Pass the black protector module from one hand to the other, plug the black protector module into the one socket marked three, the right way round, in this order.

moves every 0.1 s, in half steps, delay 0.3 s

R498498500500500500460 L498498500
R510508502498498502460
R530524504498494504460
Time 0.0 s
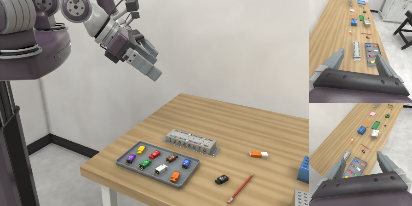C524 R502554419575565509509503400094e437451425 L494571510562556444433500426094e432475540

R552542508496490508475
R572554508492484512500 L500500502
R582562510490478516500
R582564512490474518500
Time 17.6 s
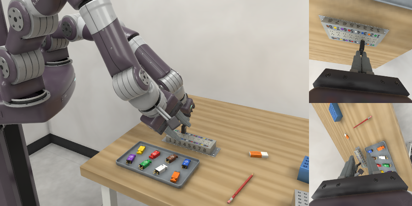C524 R519597416553575541440567456036e453497413 L529627485528584547415499552006e463544492

L498512502
L498514502
L498516502
L498518504
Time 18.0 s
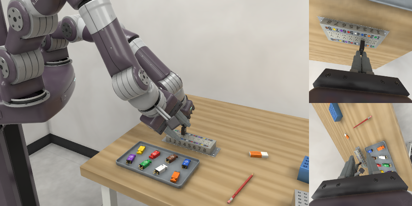C524 R519597416553575541440567456036e453497413 L529628485528584547415500552006e464545492

L498522504
L498526504
L498528504
L498528504
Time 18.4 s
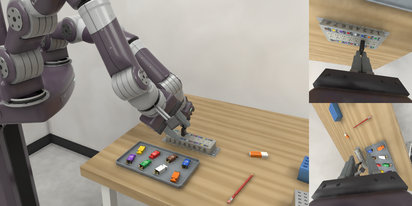C524 R519597416553574541440567456036e453497413 L529629485528583547415500552006e464546492

L498500502
hold
L500500502
hold
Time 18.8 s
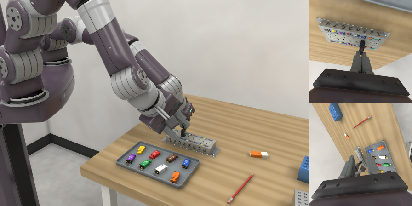C524 R518597416553574540440567456036e454497413 L529630485529583547415500552006e464548491

hold
hold
L498496504
L496492504498500500500
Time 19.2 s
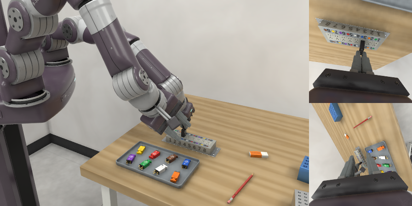C524 R519597416553575541440567456036e453497413 L529630485528584547415499552006e464547492

hold
hold
hold
R496498502 L496492502500500498518
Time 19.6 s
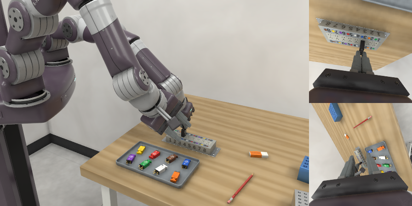C524 R519597415553575541440567456036e453497413 L529630485528584546415500552006e464546492

hold
hold
hold
L496488498
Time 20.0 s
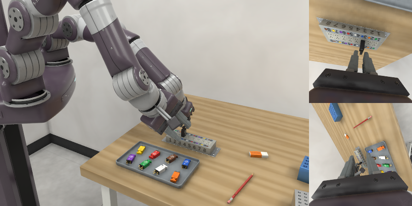C524 R519597416553575541440567456036e453497413 L529629485529584546415501552024e464545492

L492468492
L486444484
L480424478
L480418476
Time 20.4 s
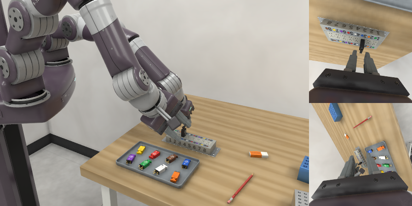C524 R519597416553575541440567456036e453497413 L529626484529584546415501552024e463542492

L482424478
L486442484
L490458490
L494476496
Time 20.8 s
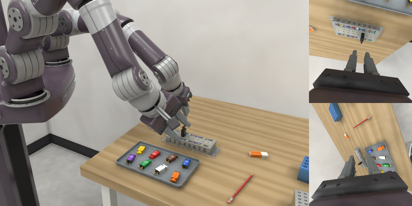C524 R519597415553575541440567456036e453497413 L525610479529584546415501552024e459531490

L496488498
hold
hold
hold
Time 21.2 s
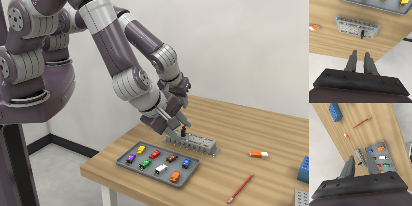C524 R519597416553575541440567456036e453497413 L524605477529584546415501552024e457528490

hold
hold
hold
hold
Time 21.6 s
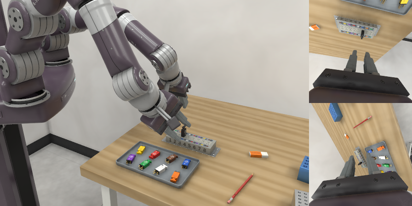C524 R519597416553575541440567456036e453497413 L524605477528584546415501552024e457528490

hold
hold
hold
hold
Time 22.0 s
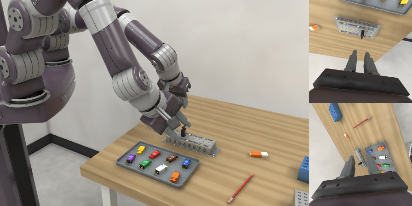C524 R519597416553575541440567456036e453497413 L524605477528584546415501552024e457528490

done
